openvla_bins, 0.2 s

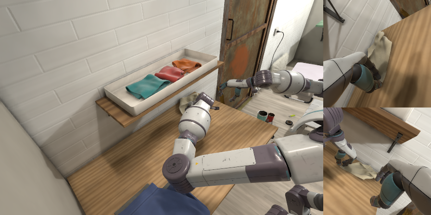R 434 -73 1204, -20 65 73, -76 -57 30, 55, tips 21 21 153, 30 95 155, 6 96 155. L 188 72 1215, -23 78 57, 14 61 -78, 4, tips 21 -46 153, 30 -70 155, 6 -70 155. Base. Camera 844, -11 -78 -61

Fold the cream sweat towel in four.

128 128 128 128 128 128 117 128 128 128 128 128 128 128 128 128 128 132 122 128 128 128 8 128 128 128 129 128 127 128 128 128 128 128 128
